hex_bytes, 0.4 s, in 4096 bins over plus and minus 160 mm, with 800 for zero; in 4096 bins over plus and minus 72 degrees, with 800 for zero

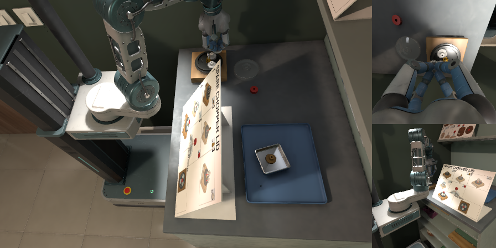R 29 679 721, 7 100 5, -68 1 73, 9, tips 0 -13 157, 14 0 157, 0 15 157, -14 0 157. Base. Camera 828, -11 86 49, 99 13 0

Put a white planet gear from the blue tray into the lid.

98AA678707F885B805FFF800800800800800800800800800800800800800800800
